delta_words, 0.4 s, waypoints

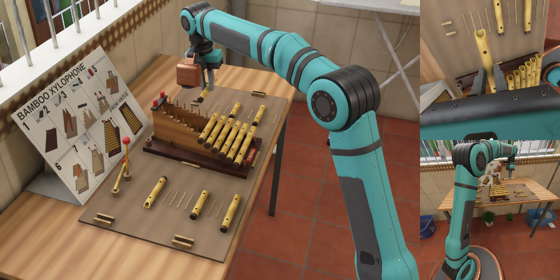R -5 714 1232, 13 99 -4, 94 -14 -33, 17. Camera 1646, 0 60 80, 100 0 0

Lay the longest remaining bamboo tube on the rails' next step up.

R left 15 up 13 near 118 tipaway 0 close 17
